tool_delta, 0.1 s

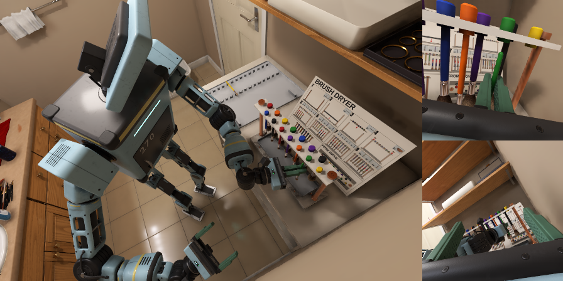R -104 684 75, 77 -45 45, 61 31 -73, 99. L 193 728 310, 99 1 11, 11 0 -99, 7. Base. Camera 906, -17 82 54, 98 20 0

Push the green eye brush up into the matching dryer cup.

R500500500 L500501512500499500493 B500500500
